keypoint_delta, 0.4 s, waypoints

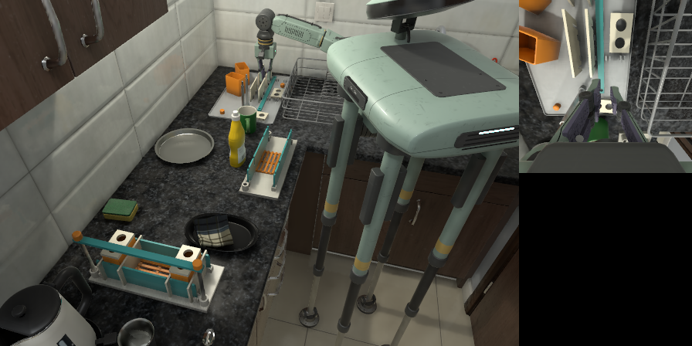R 26 758 1537, 1 100 2, 97 0 -25, 16. Base. Camera 907, 0 65 76, 100 0 0

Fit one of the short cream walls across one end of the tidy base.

R486537573498499498498499499 B500500500
